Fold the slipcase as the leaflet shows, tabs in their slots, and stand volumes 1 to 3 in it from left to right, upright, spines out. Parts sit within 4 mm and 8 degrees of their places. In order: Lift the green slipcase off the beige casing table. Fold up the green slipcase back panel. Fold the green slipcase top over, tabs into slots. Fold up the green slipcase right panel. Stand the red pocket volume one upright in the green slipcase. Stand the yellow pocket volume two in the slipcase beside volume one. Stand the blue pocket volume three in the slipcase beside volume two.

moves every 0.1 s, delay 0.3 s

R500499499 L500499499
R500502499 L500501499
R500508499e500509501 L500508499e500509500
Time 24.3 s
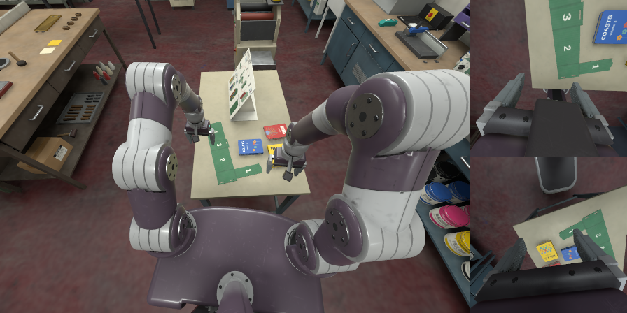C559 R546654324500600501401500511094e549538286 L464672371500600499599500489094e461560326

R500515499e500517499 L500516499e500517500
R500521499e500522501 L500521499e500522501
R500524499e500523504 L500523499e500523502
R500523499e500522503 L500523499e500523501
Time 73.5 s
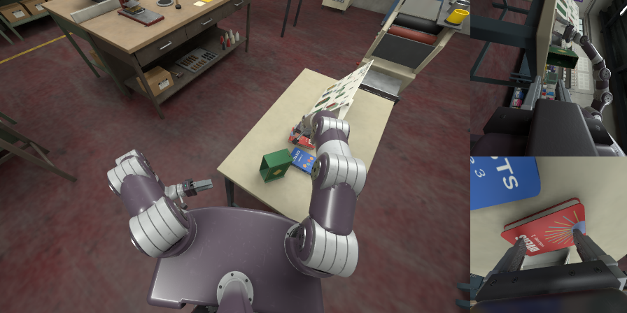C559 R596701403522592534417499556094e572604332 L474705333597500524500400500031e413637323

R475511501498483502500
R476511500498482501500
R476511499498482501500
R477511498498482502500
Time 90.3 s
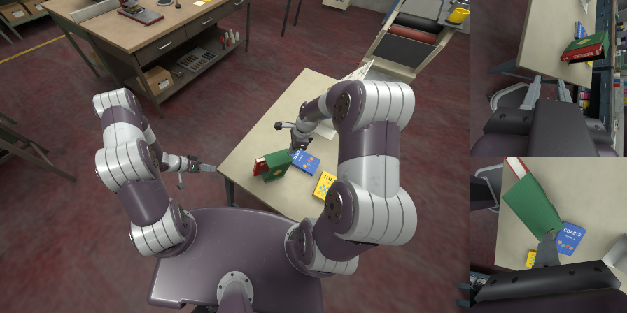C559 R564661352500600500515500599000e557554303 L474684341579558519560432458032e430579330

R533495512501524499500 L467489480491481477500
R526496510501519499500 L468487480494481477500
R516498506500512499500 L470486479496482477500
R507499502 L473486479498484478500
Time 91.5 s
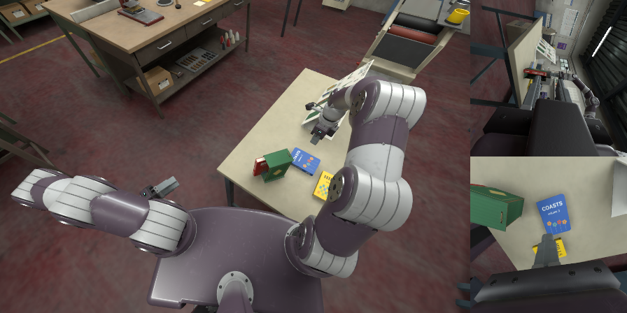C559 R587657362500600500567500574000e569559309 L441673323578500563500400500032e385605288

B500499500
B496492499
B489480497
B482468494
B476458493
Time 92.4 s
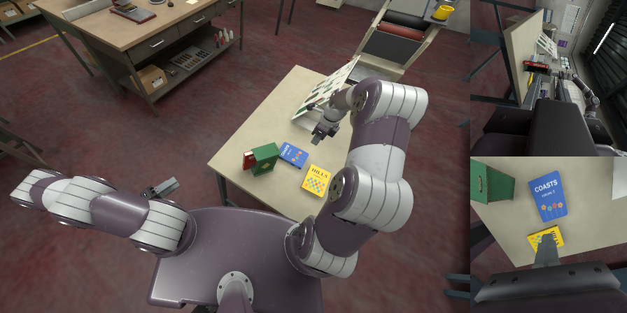C559 R588657361500600500567500574000e571559308 L442673321578500562500400500032e386604286

B490482497
hold
hold
hold
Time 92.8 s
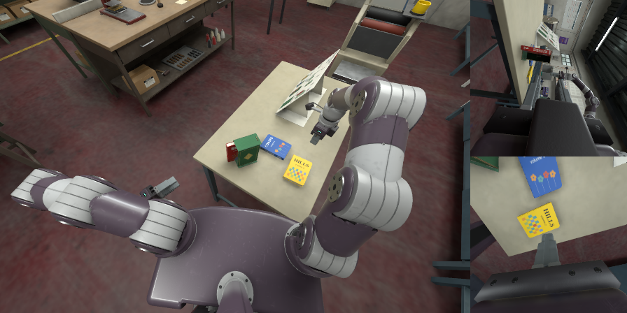C559 R586658362500600500567500574000e567559311 L440672323578500563500400499032e382605289

hold
hold
R502508495500500500540 L511504501500502500500
R499519493500500500540 L521511505500504500500
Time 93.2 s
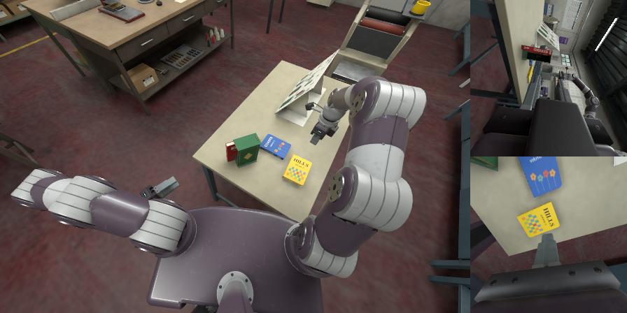C559 R587658362500600500567500574000e570559309 L441673322578500563500400500032e386605287

R497530492500500500540 L531519507500507500500
R497537490500500500540 L540524507500509500500
R497543487501500501540 L547528505500509501500
R497546486501500501515 L551530500500510501500
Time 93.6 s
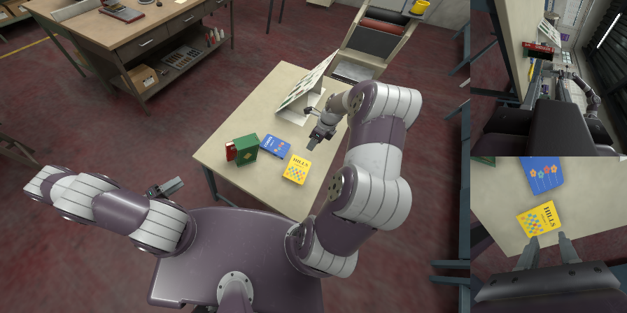C559 R586663360500600500567500574050e570560310 L447676324581500559500400500032e386608292

R497545486 L553532494500511501500
R497540487 L552532490500511501500
R498530490 L547530486499510501500
R499520493 L542527483499509501500
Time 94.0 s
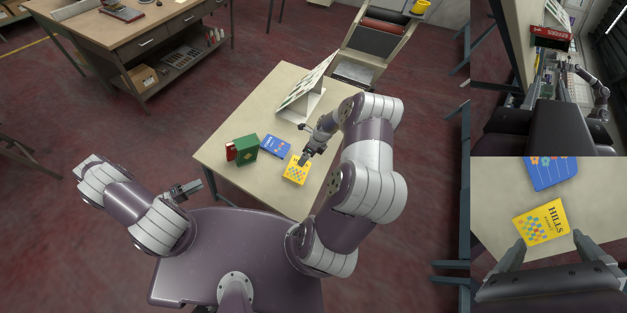C559 R585683355500600499567501574094e571569314 L468689325589499545499400499032e396622308

R499510496 L532522484500508501500
R500504497 L522515487500505501500
L511508493500502501500
L503502497
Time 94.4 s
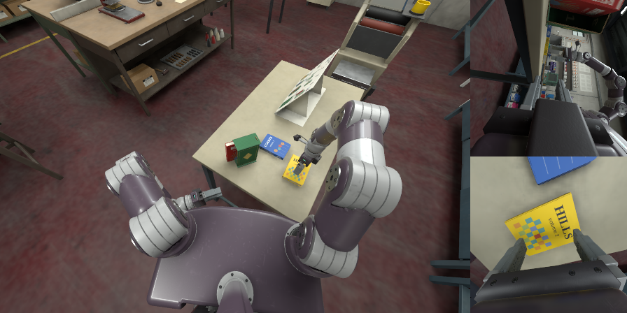C559 R584695351500600500567501574094e573578317 L487702319595500531500400500032e413637320

hold
hold
hold
hold
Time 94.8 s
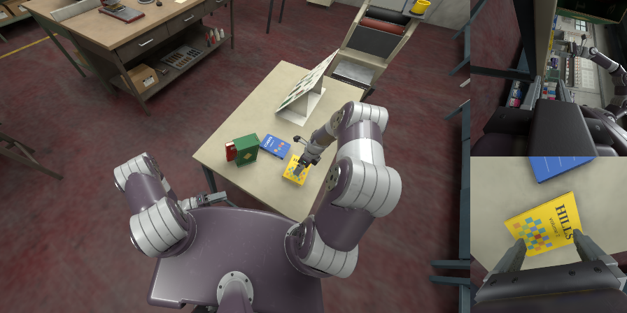C559 R584696351500600500567500574094e573578318 L491705317596500528501400500032e419642322

R499499500
hold
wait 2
R500503498
R500511498
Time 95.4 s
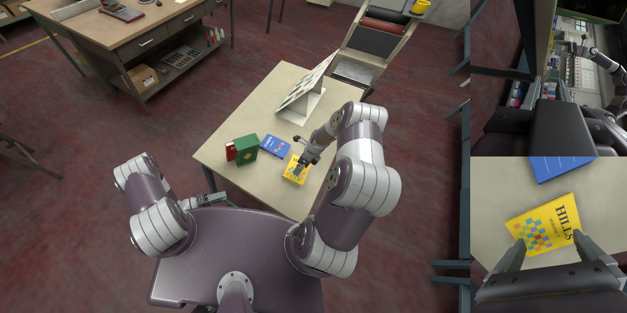C559 R583696351500600500567500574094e573578318 L491705317596501528501400500032e419642322

R500514499
R500512499
R500509499
R500507499
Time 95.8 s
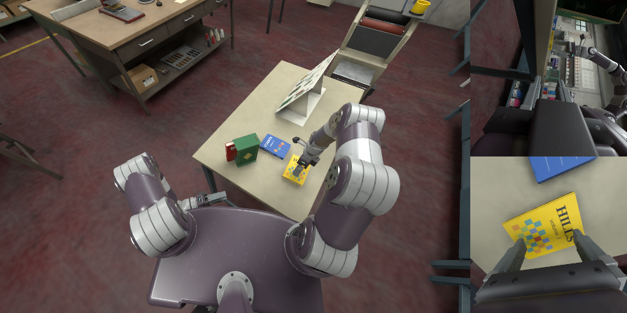C559 R583699351500600500567501574094e573580319 L491705317596501528501400500032e419642322

R500506499
hold
hold
hold
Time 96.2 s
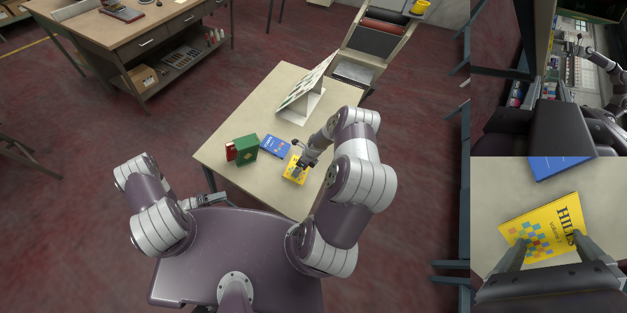C559 R584702352500600501568499574094e574584320 L491705317596500528501400500032e419642323

R498506492499499501500
R495508485499497501500
R491508476499495501500
R487508471499492501500
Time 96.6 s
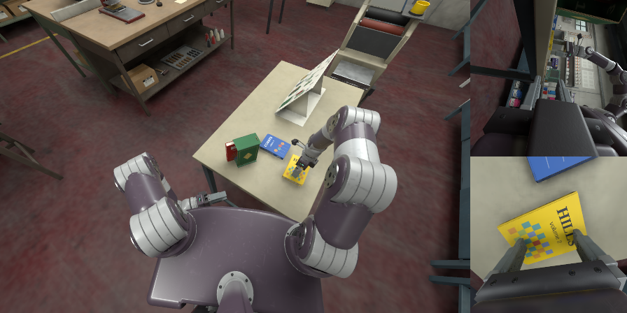C559 R584702352500600501567499574093e574584320 L492705317596501528501400500032e419642323

R482508470498488501500
R477508471498484501500
R476508477499483501500
R477508483499482501500
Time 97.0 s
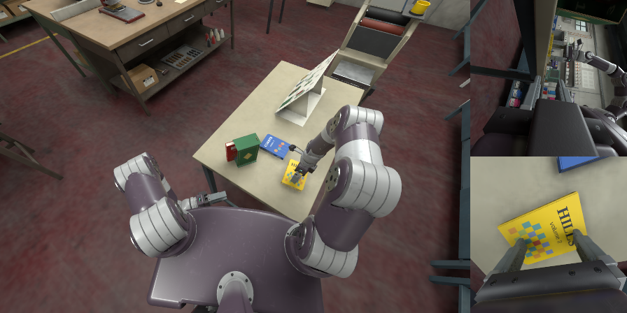C559 R581702345500600501562499578093e572581318 L492705317596500528501400500032e420642322

R476508486499482500500
R476508489499483500500
R476508491499483501500
R476508492499482501500
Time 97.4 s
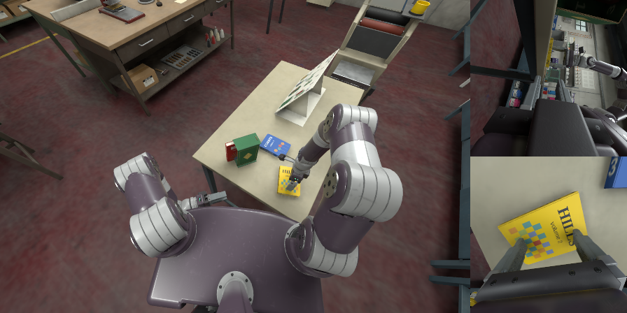C559 R570702336500600501537499593093e567578316 L491705317596501528501400500032e419642323

R475508494499482500500
R475508495499483500500
R476508494499483501500
R476508494499482501500
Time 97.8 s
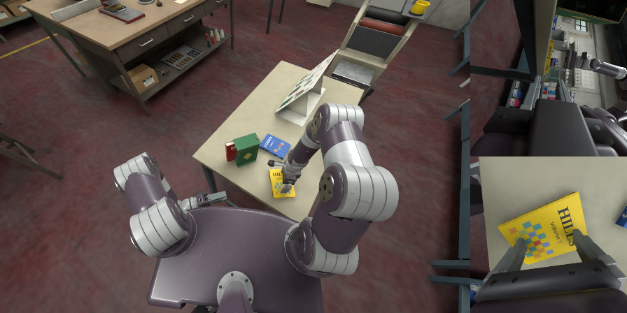C559 R559702334500600501512499599093e559577317 L491705317596501528501400500032e419642323

R475508495499482500500
R475508495500482500500
R475508495500482500500
R475508495499482501500
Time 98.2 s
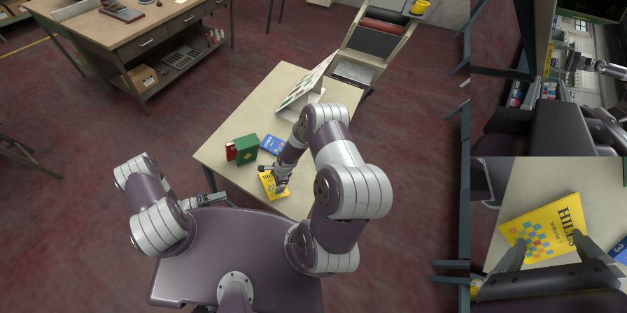C559 R549702333500600501486499599093e551577317 L491705317596501528501400500032e419642323

R474508495499482501500
R474508494500482500500
R473508494500482500500
R473508495500483501500
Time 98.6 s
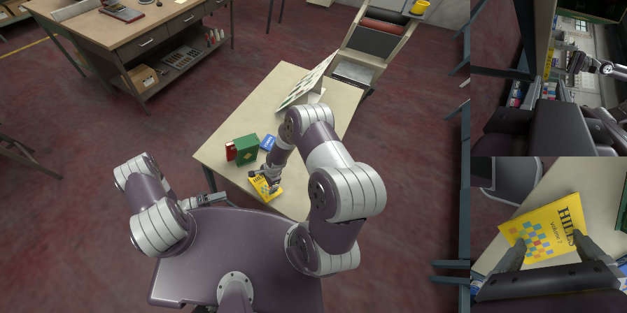C559 R538702332500600501461499592093e543577316 L491705317596501528501400500032e419642323

R473508495500483501500
R473508495500482500500
R476508495500484501500e483509493 Le500500499
R481508495500487501500
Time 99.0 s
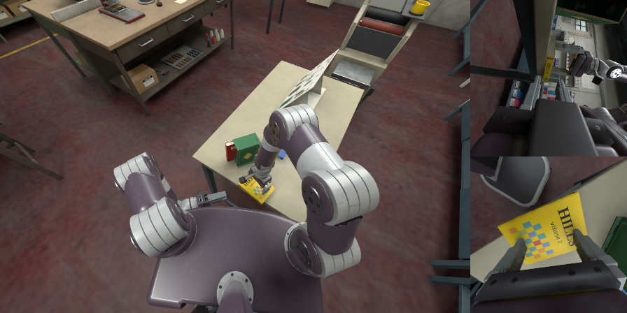C559 R527702331500600501439499579093e534577315 L491705317596501528501400500032e419642323

R486508496500491500500
R491508496500494501500
R495508497
R496508498500498501500
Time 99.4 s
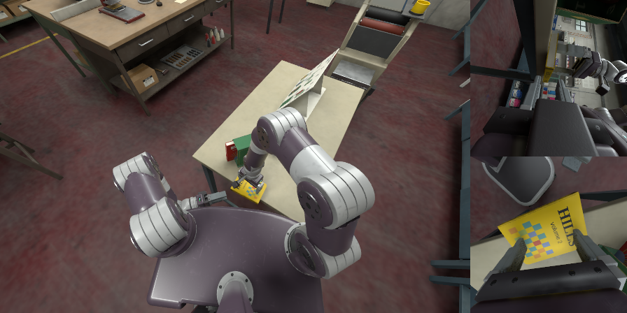C559 R517702330500600501423499564093e527577312 L491704317596501528501400500032e419641323

hold
hold
hold
R499498498 L504499505500500500518
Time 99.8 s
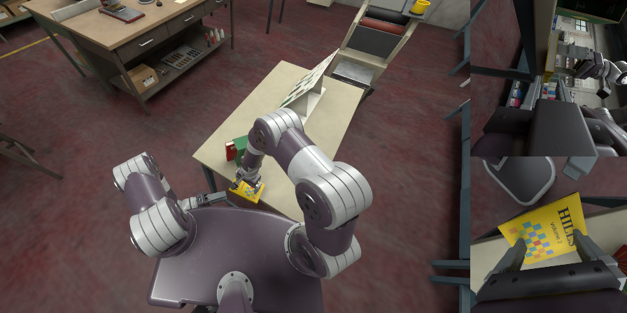C559 R515702329500600501421499561093e525578312 L491704317596501528501400500032e419641323

R499488498 L509499510500499500500
R500474500500500500500 L514498515500498500500
R502467499 L517498518500497500500
R502473498 L516498515
R501482499500500500500 L511498511500498500500
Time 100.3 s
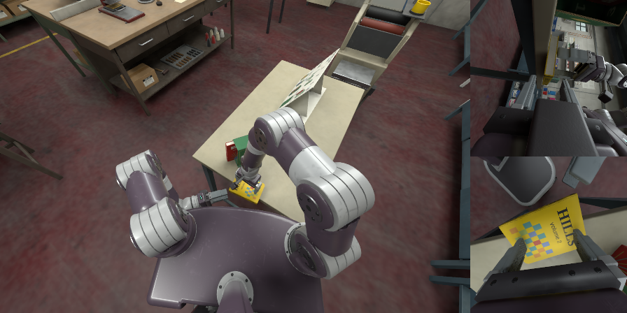C559 R515699328499600501421499561094e526575310 L494704319596501529501400500050e423640325

R501491500 L505499506
hold
R500499499
hold
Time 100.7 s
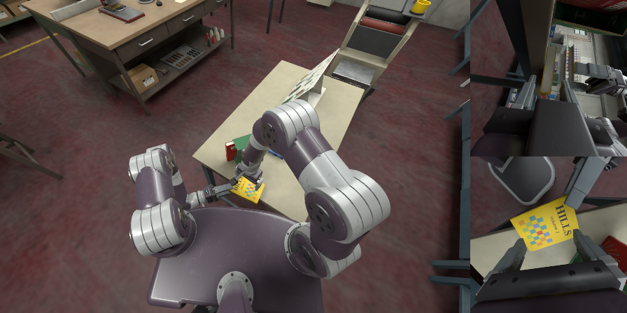C559 R515688329499600501421499561094e527566305 L499704326595501531501400500050e434639331

L501500499501500500460
L501500499501500500460
R501500499 L501499499500500500460
L501499499500500500480
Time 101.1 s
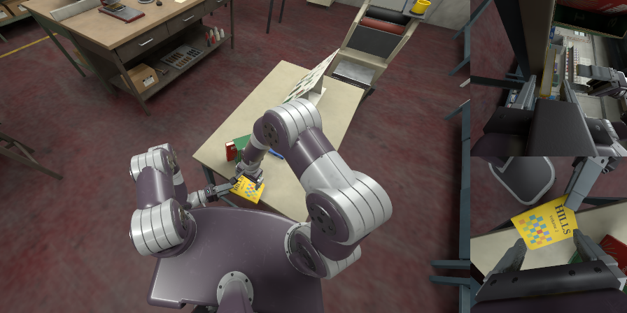C559 R515688329499600501421499561094e528566305 L500704326595501532501400500050e435639331

hold
hold
R500488504500502500460 L500491500
R499474510500505500460 L500481500
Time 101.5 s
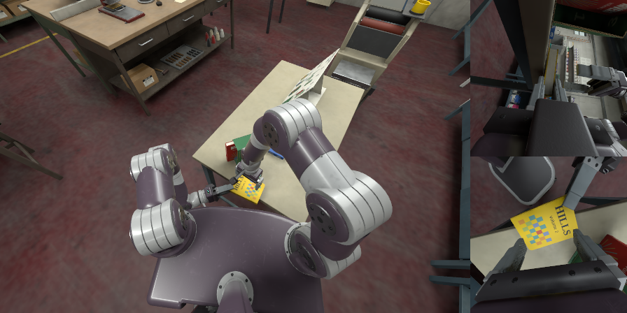C559 R515688329499600501421499561094e528566305 L500704326595501532501400500020e436640331

R499463519500508500460 L499475500505502503500
R498457529500512500460 L497473501511504507500
R496460539500516500460 L495475503516506510500
R495469546500519499460 L493477504518508512500
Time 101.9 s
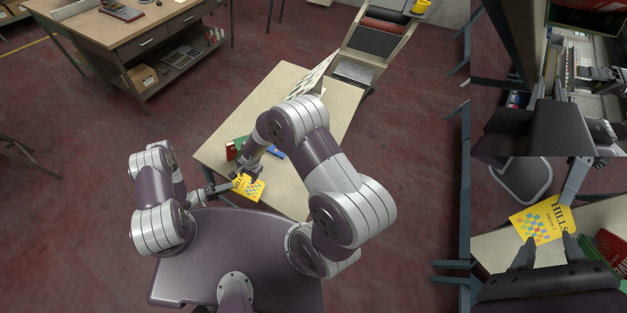C559 R515680332499600501424499565054e529562303 L500699327595502532502400499020e435636332

R495483553500521499500 L491479505519508513500
R495494555500522500500 L489480506520508513500
R495498546501518500464 L488482507520507514500
R497499533501513500500 L487483508519507514500
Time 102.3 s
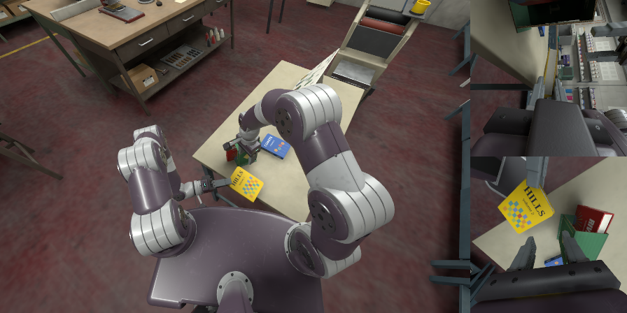C559 R513665350500600500443500582051e532557304 L497689329596513524519405474020e432619335

R499500516501507500500 L485484508519508514500
R500502504 L484486509519508514500
R501503500 L483487510519508515500
R501503499e500502500 L481487512519507515500e498466492
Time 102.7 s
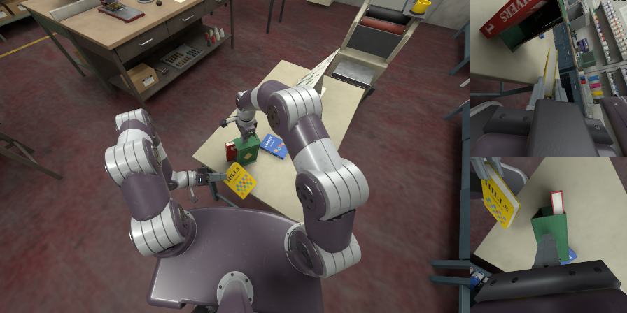C559 R511664368500600499464501593000e531566314 L491681332594528519534423446020e430600333

R501502499 L479487514518507515500
R500502499 L478488514518507515500
R501503499 L477487515518508516500
R501502499 L476486515518508516500
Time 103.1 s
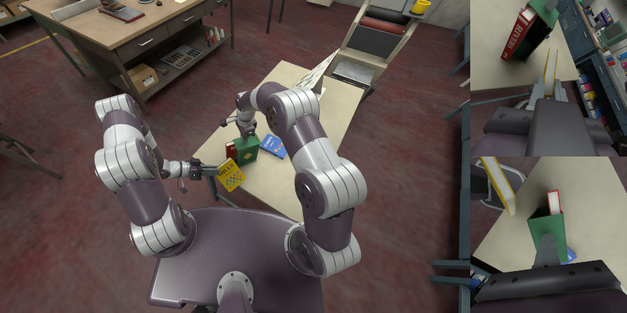C559 R511666368500600500464500593000e531568316 L482676337588544519541451423020e429584330

R501501499 L477487515518507516500
R501501499 L483489513517507515500
R501501499 L504495505510504509500
R501501499 L525502498
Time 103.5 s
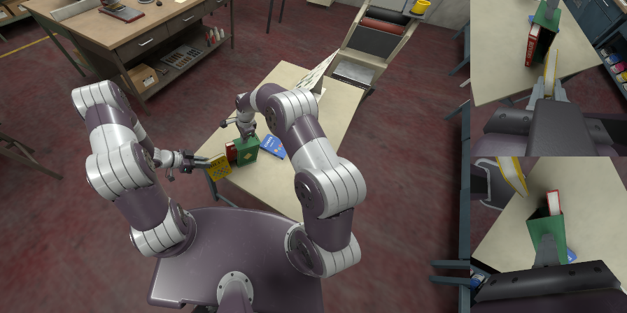C559 R511667368500600500464500593000e531569316 L472671344577559523539485409020e430569323

R501501499 L529504499
R501502499 L522502502
L512500502
L505499501
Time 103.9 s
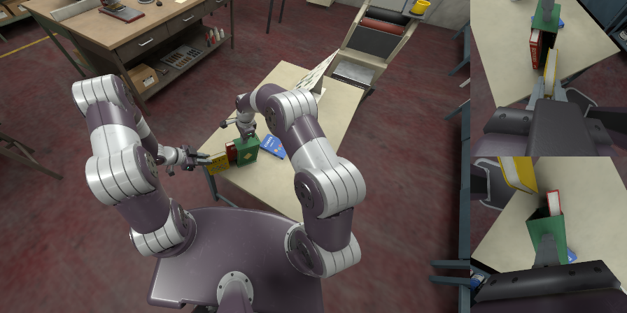C559 R511668369500600500464500593000e531569317 L475671346571565527535500407019e436564321

hold
R501503499
hold
hold
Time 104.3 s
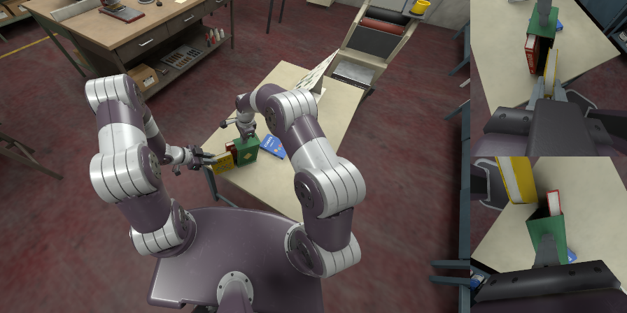C559 R511668369500600500464500593000e530569317 L480671347571565527535500407019e440565323

hold
L502500506
L503501513
L502502515499499500500
L502501514
L506501509499499501500
